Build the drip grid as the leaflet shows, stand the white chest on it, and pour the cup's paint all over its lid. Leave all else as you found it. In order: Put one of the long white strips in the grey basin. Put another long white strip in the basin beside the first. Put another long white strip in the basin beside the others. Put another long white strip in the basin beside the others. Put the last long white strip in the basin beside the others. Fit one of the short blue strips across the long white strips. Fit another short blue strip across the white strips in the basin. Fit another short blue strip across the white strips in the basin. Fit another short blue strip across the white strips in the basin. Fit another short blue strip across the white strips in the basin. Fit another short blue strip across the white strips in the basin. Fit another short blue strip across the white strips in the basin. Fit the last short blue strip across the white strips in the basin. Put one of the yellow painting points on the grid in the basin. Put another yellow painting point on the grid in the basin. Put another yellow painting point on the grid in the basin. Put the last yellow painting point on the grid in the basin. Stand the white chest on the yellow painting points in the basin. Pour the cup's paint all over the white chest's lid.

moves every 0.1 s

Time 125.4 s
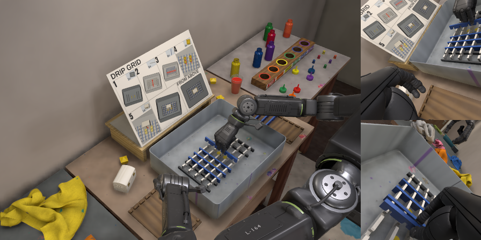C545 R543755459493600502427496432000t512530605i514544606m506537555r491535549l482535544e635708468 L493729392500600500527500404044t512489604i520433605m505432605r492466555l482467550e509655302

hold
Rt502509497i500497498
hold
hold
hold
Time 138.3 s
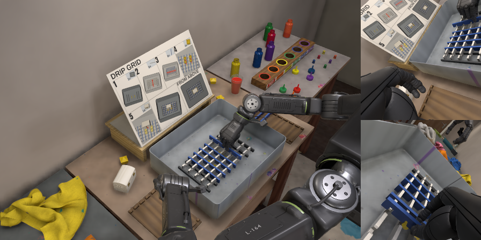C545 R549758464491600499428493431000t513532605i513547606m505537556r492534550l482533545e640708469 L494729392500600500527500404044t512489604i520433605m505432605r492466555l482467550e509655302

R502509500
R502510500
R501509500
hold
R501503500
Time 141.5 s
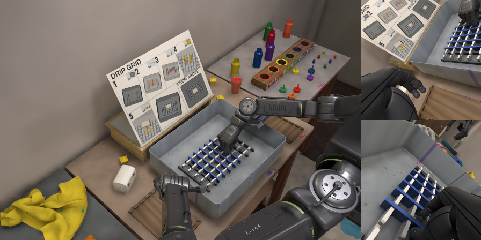C545 R548763464495600492428490431003t512529605i513550605m505538553r492536547l482535543e636709467 L493729392500600500527500404044t512489604i520433605m505432605r492466555l482467550e509655302

R503470502500503499500m500499504r500498504l500498505
R507463505500507499500t500499500m500498504r500499505l500500503
R511454511500513499500m500498504
R516449516500518499500m500500504r500500503l501500501
R522451523500522499500m500501503r500500503l501499503e534482518
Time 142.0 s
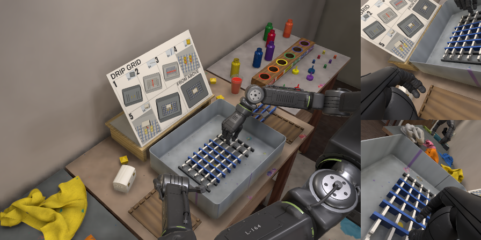C545 R551747467495600493420492441006t512526605i513553605m505536560r492534554l482534547e643705473 L493729392500600500527500404044t512489604i520433605m505432605r492466555l482467550e509655302

R526458527500523499500m500500502
R527471528500523499500m500500501
R526482528500523498500
R528491529500523498500
R530496532500523498500
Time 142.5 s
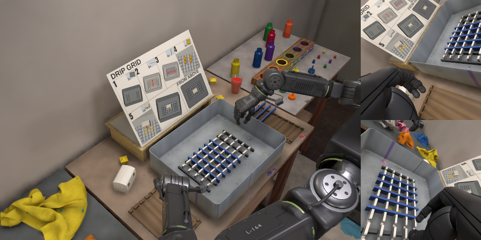C545 R562734479495600495404494472006t512526605i513553605m505536562r492534556l482533550e658698477 L494729392500600500527500404044t512489604i520433605m505432605r492466555l482467550e509655302

R532499534501523498500
R533500535501523499500
R533500535501523499500
R533500535501523499500
R533500534500524498500
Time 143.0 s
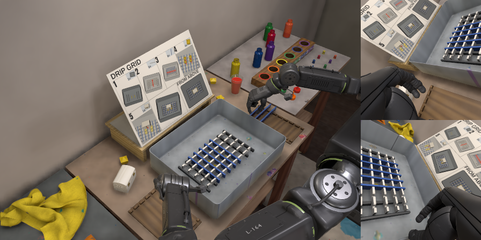C545 R576734494496600497400496506006t512526605i513553605m505536562r492534556l482533550e673693477 L494729392500600500527500404044t512489604i520433605m505432605r492466555l482467550e509655302

R531501533500524498500
R528503530501524498500
R524508526501523498500
R523520524501523498500
R522533523501523498500
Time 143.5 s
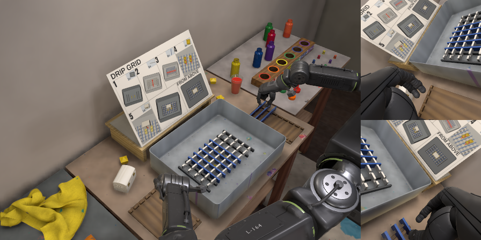C545 R587737507498600498408499540006t512526605i513553605m505536562r492534556l482533550e681690475 L494729392500600500527500404044t512489604i520433605m505432605r492466555l482467550e509655302

R519542519501522498500
R515546514501521498500
R510540509501518499500
R506531506501514499500
R504518503
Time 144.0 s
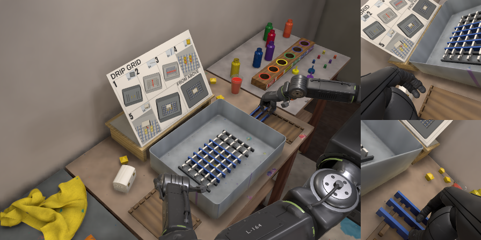C545 R593753513499600499423500563006t512526605i513553605m505536562r492534556l482533550e680698470 L494729392500600500527500404044t512489604i520433605m505432605r492466555l482467550e509655302

hold
R501502499
hold
hold
hold
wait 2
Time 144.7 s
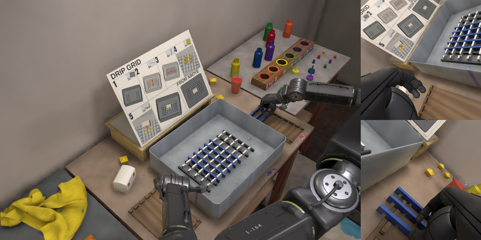C545 R594756514500600500426500567006t512526605i513553605m505536562r492534556l482533550e680699469 L494729392500600500527500404044t512489604i520433605m505432605r492466555l482467550e509655302

hold
R500507499
R499514500
R500519500
R500517500
R501512499
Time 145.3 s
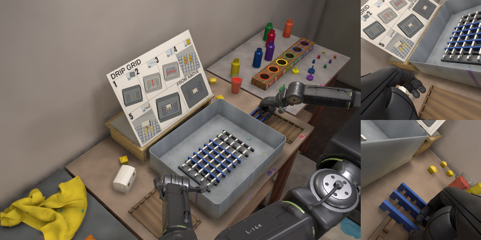C545 R593762514500600500426500567006t512526605i513553605m505536562r492534556l482533550e678702468 L494729392500600500527500404044t512489604i520433605m505432605r492466555l482467550e509655302

hold
hold
Rt500503500i500497500
Rt500506500i501495500
hold
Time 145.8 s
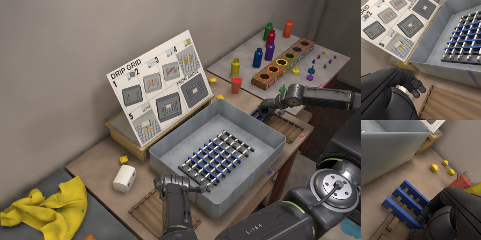C545 R593763514500600500426500567003t513528605i513551606m505536562r492534556l482533550e678702468 L494729392500600500527500404044t512489604i520433605m505432605r492466555l482467550e509655302

Rt500505500i501495500
Rt500505500i500495500
Rt500501500i500495500
Rt500504499i500496499r500500499
Rt501508497i501493497m500500498r500500497l500500498
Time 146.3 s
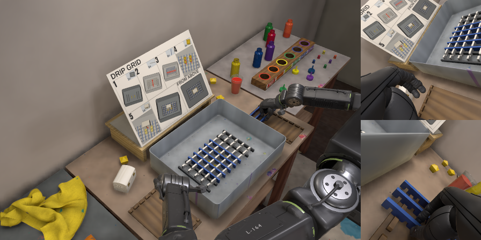C545 R593763514500600500426500567000t512531605i513547606m505536562r492534556l482533550e678702468 L494729392500600500527500404044t512489604i520433605m505432605r492466555l482467550e509655302

R501498500i501494497m500500497
R501491500t501513496i501492497
R501481500t501512497i501493498m500500497r500500498l501500498
R500468499500499500500m500500497r500500498
R500458499500497500500
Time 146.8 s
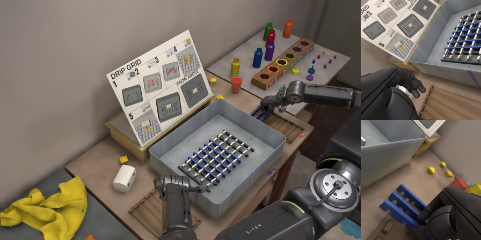C545 R593759514500600500426500567000t512531605i514544606m505536558r492534552l483533548e679700469 L494729392500600500527500404044t512489604i520433605m505432605r492466555l482467550e509655302

R500447499500493500500m500500498r500500498l500500498
R500441498500490501500
R494443492501486501500
R489453485501484501500
R483468479501481501500m500501499r499501499l500501499
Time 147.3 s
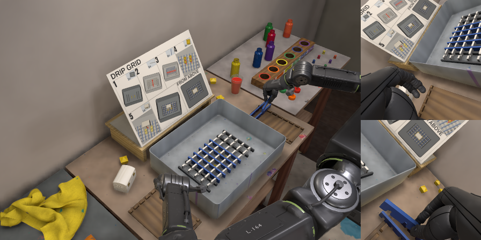C545 R591736512499600501416499555000t512532605i514545606m506536556r492534550l482533545e683690475 L494729392500600500527500404044t512489604i520433605m505432605r492466555l482467550e509655302

R481482477500479500500
R477493473500477501500
R475498470500477501500
R473500468501477501500
R473500468501477501500
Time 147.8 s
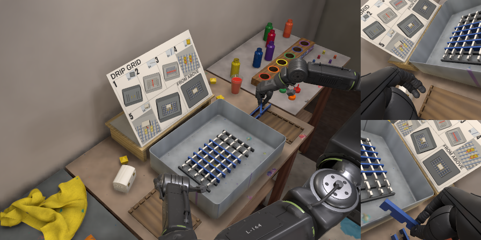C545 R581731501498600502403498525000t512532605i514545606m505537555r491535549l482534545e677691477 L494729392500600500527500404044t512489604i520433605m505432605r492466555l482467550e509655302

R473500468501477501500
R473499468501477501500
R473499467501477501500
R473500467500477501500
R475501469500477501500
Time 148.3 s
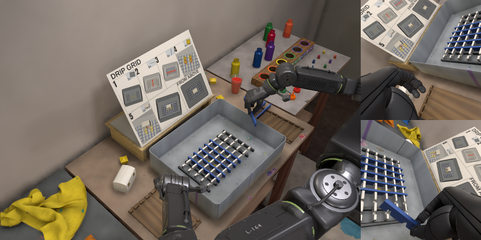C545 R570731488497600503400497494000t512532605i514545606m505537555r491535549l482534545e666696478 L494729392500600500527500404044t512489604i520433605m505432605r492466555l482467550e509655302

R477503472500477501500
R479508475501477501500
R480514476501477501500
R481526477501477501500
R483536479501477501500
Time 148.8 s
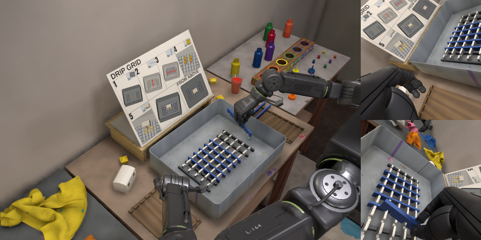C545 R559736476495600502410496457000t512532605i514545606m505537555r491535549l482534545e654699477 L494729392500600500527500404044t512489604i520433605m505432605r492466555l482467550e509655302

R486544482501477501500
R490545486501479501500
R493539490501483501500
R496530493501487501500
R498517496
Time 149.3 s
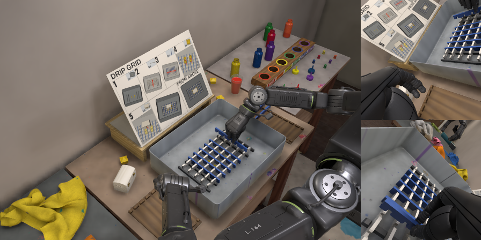C545 R554753471494600501425496435000t512532605i514545606m505537555r491535549l482534545e645705472 L493729392500600500527500404044t512489604i520433605m505432605r492466555l482467550e509655302

R500508498
R501501499500499500500
hold
R501499500
hold
R501500500
R502501500500501500500
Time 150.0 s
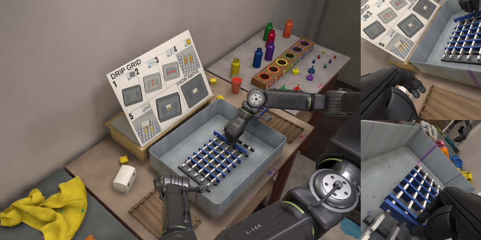C545 R554756470493600501428496431000t512532605i514545606m505537555r491535549l482534545e643705472 L494729392500600500527500404044t512489604i520433605m505432605r492466555l482467550e509655302

R502503500499503499500
R503505500
R502506500499503499500
R502507500499502499500
R501508500t503511497r500501499l500501500
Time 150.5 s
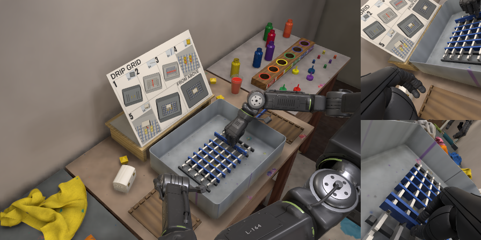C545 R554758470495600500425496434000t512532605i514545606m505537555r491535549l482534545e643706471 L494729392500600500527500404044t512489604i520433605m505432605r492466555l482467550e509655302

R502509500
R501509499
hold
R501504500
hold
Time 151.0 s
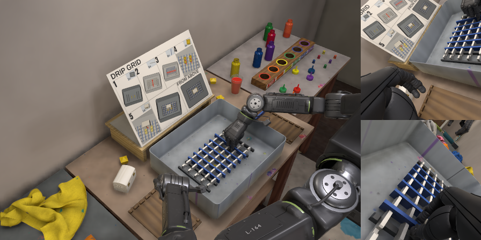C545 R554762470495600500425496434000t513532606i514545606m505537555r491536549l482535545e643707470 L494729392500600500527500404044t512489604i520433605m505432605r492466555l482467550e509655302

hold
hold
R501501499499500500500t502514495i502489496
R500503500498499500500t503521491i503482492
R500505500498499499500t504528487i505475487m500500499l500500499
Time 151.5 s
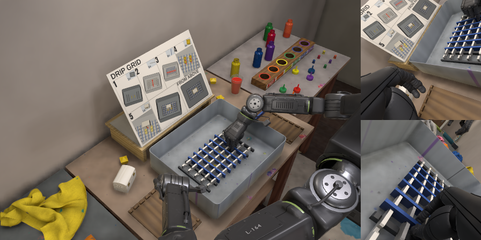C545 R554762470495600498425495434000t513533605i515545606m505537555r491536549l482535545e642707470 L494729392500600500527500404044t512489604i520433605m505432605r492466555l482467550e509655302

R500505500498499499500r500500499
R500505499m500500498
Rr500501499
Rr500501499l500500499
hold
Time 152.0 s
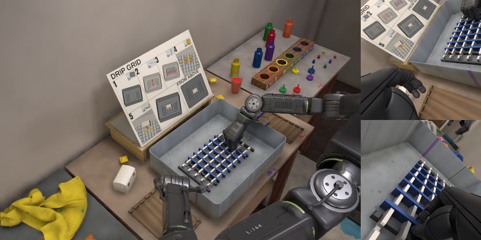C545 R554763470496600497426495433000t513533605i514545606m506537553r491536547l481535543e641707470 L494729392500600500527500404044t512489604i520433605m505432605r492466555l482467550e509655302

hold
R501501499t502514495i502487495
R501500499t500501500i500499500l500500501
Rt500499500i500501500
R501499500t500498500i500502500
Rt500498500i500502500
R501498500t500497500i499504500
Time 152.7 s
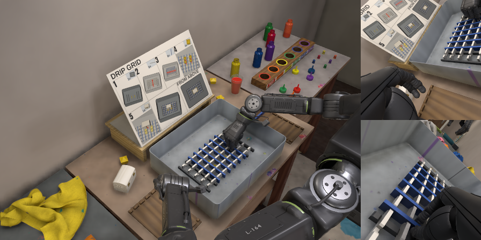C545 R554763470496600497426495433000t512530605i514545606m506537553r491536547l481535544e641707470 L493729392500600500527500404044t512489604i520433605m505432605r492466555l482467550e509655302

R501491500t500493499i499510499m500499504r500500501l500500501
R502481501i499512498m500500505r500497503l501499504
R503471503500503500500i499508498m500500505r500497504
R505464505500507500500t500499500i499502500m500500502r500498505l501499502
R507455509500513499500t500502500i500498501m500500502l500500501
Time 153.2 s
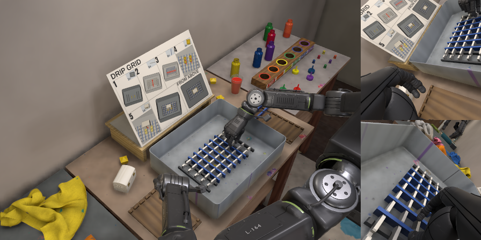C545 R554755470496600497424496435010t512524604i513555605m506537558r492534551l482534547e644705472 L494729392500600500527500404044t512489604i520433605m505432605r492466555l482467550e509655302

R510449514499518499500r500500503l500500501e522482516
R515451521499521499500m500500502
R519458526499523500500m500500502r500500502l500500501
R521472527500523500500l501500501
R520483527500523499500m500500502
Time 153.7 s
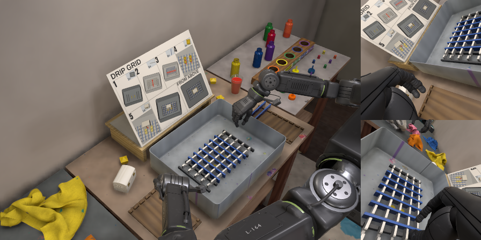C545 R560736479497600498408496461006t512526605i513553605m506537560r492534555l482534548e655698478 L494729392500600500527500404044t512489604i520433605m505432605r492466555l482467550e509655302

R521492528500522499500
R522496531500523499500l500500501
R525499533500523499500
R525499534500523499500
R526500534500523499500l500499501
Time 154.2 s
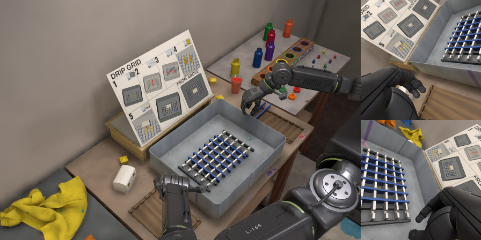C545 R570734493498600499400498494006t512526605i513553605m506537562r492534555l482533550e666694478 L494729392500600500527500404044t512489604i520433605m505432605r492466555l482467550e509655302

R526500534500522499500
R525500534501523500500
R524501533501523499500
R521504529501523499500
R519509525500522499500
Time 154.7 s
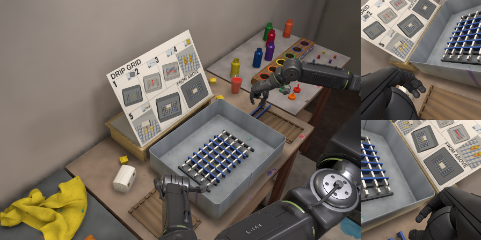C545 R580735507499600499404499528006t512526605i513553605m506537562r492534555l482533550e674691478 L494729392500600500527500404044t512489604i520433605m505432605r492466555l482467550e509655302

R519520524500523499500
R519532524500523499500
R516542520501522499500
R512545516501520499500
R508540510501517499500
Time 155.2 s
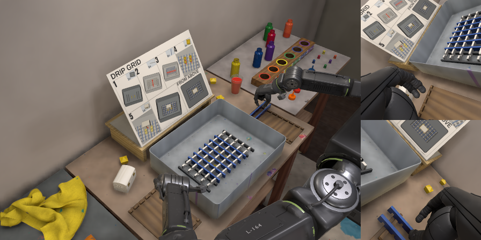C545 R587748516500600499418500558006t512526605i513553605m506537562r492534555l482533550e675696474 L494729392500600500527500404044t512489604i520433605m505432605r492466555l482467550e509655302

R506531506501513499500
R503518503501508500500
hold
hold
hold
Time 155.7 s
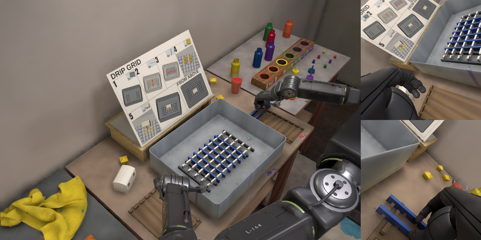C545 R588756518500600500426500567006t512526605i513553605m506537562r492534555l482533550e673700471 L494729392500600500527500404044t512489604i520433605m505432605r492466555l482467550e509655302

R500507499
R500514500
R500519500
R501517500
R501512499
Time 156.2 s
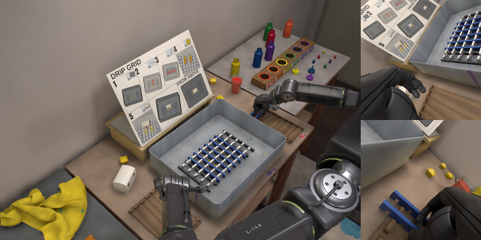C545 R588762519500600500426500567006t512526605i513553605m506537562r492534555l482533550e672703470 L494729392500600500527500404044t512489604i520433605m505432605r492466555l482467550e509655302

hold
hold
Rt500503500i500497500
Rt500505500i500495500
Rt500505500i500495500
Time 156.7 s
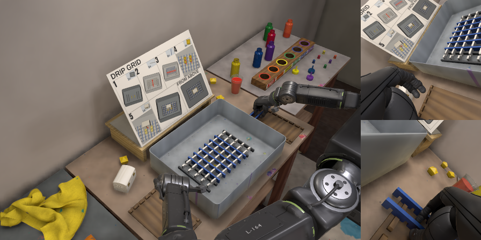C545 R588763518500600500426500567003t512528605i513550606m506537562r492534555l482533550e671703470 L494729392500600500527500404044t512489604i520433605m505432605r492466555l482467550e509655302

Rt500505500i501494500
Rt500505500i501494500
Rt500501500
Rt501505498i501494498l501500499
Rt501507497i501493497m500500497r500500498l501500498
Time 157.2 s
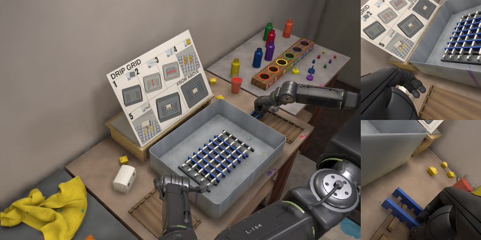C545 R588763518500600500426500567000t512530605i514546606m506537562r492534555l482533550e671703470 L494729392500600500527500404044t512489604i520433605m505432605r492466555l482467550e509655302

R501498500t501510497i501493497
R501490500t500510497i501492497r500500497l501500498
R501480500t501510498m500500497l500500498
R500469499500498500500t501509498r500500498
R500459499500496500500i502490497m500500497r500500498l500500498
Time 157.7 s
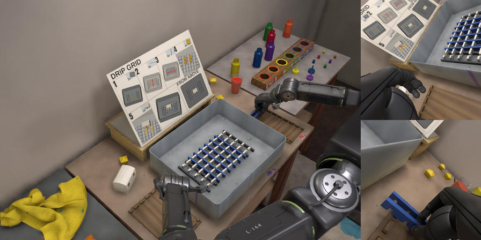C545 R588758518500600500426500567000t512532605i513546606m506537557r492533552l482533547e673701471 L494729392500600500527500404044t512489604i520433605m505432605r492466555l482467550e509655302

R500448499500493500500
R499441498500491500500
R494443490500488501500
R486450481500486501500m500500499r500501499l500501499
R476467468500483501500
